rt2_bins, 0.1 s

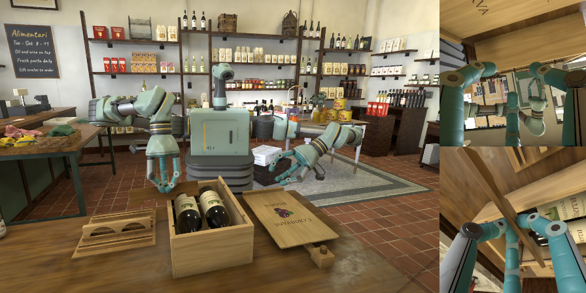R 547 -152 998, 22 6 -97, -72 68 -12, 2, tips 0 -8 145, 13 6 146, -5 2 145. L 405 201 973, 14 -81 -57, 91 32 -24, 50, tips 0 33 146, 29 -16 147, -28 -16 147. Base. Camera 1143 0 1282, -96 0 -27, 0 100 0

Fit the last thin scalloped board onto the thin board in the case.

0 136 145 127 129 126 127 255 128 128 128 128 128 128 128 128 128 128 128 128 128 128 128 165 128 128 128 128 128 128 128 128 128 128 128 128
